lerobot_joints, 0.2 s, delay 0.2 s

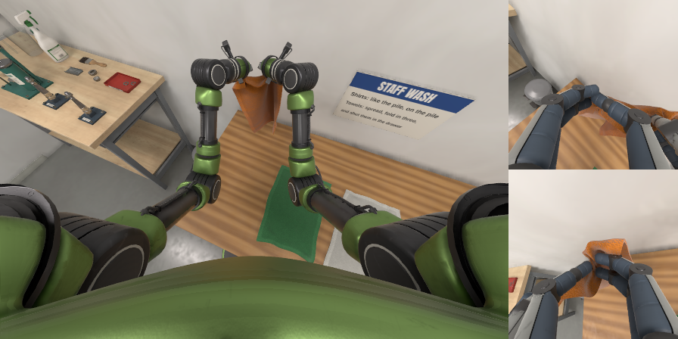R joints -12 30 112 25 -70 120, 728 -65 1241, 77 0 -64, -30 -88 -36, 2, tips 0 -9 142, 12 11 145, -12 9 144. L joints -12 32 111 27 -75 113, 729 55 1241, 77 0 -64, 21 -94 26, 0, tips 0 5 141, 12 -1 142, -12 -8 145. Torso joints 678. Base. Head 0 63. Camera 99 0 1663, 45 0 -89, 0 -100 0
{"right_j1.pos": -11.7, "right_j2.pos": 30.0, "right_j3.pos": 112.1, "right_j4.pos": 24.8, "right_j5.pos": -70.2, "right_j6.pos": 119.9, "right_grip.pos": 2, "right_thumb_x.pos": 0.0, "right_thumb_y.pos": -9.5, "right_thumb_z.pos": 142.3, "right_index_x.pos": 11.5, "right_index_y.pos": 10.5, "right_index_z.pos": 144.6, "right_middle_x.pos": -11.5, "right_middle_y.pos": 9.2, "right_middle_z.pos": 144.0, "left_j1.pos": -12.1, "left_j2.pos": 31.6, "left_j3.pos": 110.6, "left_j4.pos": 27.3, "left_j5.pos": -74.9, "left_j6.pos": 113.0, "left_grip.pos": 0, "left_thumb_x.pos": 0.0, "left_thumb_y.pos": 5.4, "left_thumb_z.pos": 141.4, "left_index_x.pos": 11.5, "left_index_y.pos": -0.7, "left_index_z.pos": 142.0, "left_middle_x.pos": -11.5, "left_middle_y.pos": -8.5, "left_middle_z.pos": 144.6, "t1.pos": 677.8, "forward.pos": 0.0, "left.pos": 0.0, "turn_left.pos": 0.0, "pan.pos": -0.1, "tilt.pos": 63.0}

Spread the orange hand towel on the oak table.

{"right_j1.pos": -11.7, "right_j2.pos": 30.0, "right_j3.pos": 112.1, "right_j4.pos": 24.8, "right_j5.pos": -70.1, "right_j6.pos": 119.9, "right_grip.pos": 0, "right_thumb_x.pos": 0.0, "right_thumb_y.pos": 7.5, "right_thumb_z.pos": 133.8, "right_index_x.pos": 11.5, "right_index_y.pos": -4.0, "right_index_z.pos": 138.4, "right_middle_x.pos": -11.5, "right_middle_y.pos": -3.9, "right_middle_z.pos": 138.1, "left_j1.pos": -12.1, "left_j2.pos": 31.5, "left_j3.pos": 110.6, "left_j4.pos": 27.3, "left_j5.pos": -74.9, "left_j6.pos": 113.0, "left_grip.pos": 0, "left_thumb_x.pos": 0.0, "left_thumb_y.pos": -9.4, "left_thumb_z.pos": 132.8, "left_index_x.pos": 11.5, "left_index_y.pos": 6.2, "left_index_z.pos": 138.3, "left_middle_x.pos": -11.5, "left_middle_y.pos": 7.1, "left_middle_z.pos": 137.4, "t1.pos": 677.9, "forward.pos": 0.0, "left.pos": 0.1, "turn_left.pos": 0.0, "pan.pos": -0.1, "tilt.pos": 63.0}
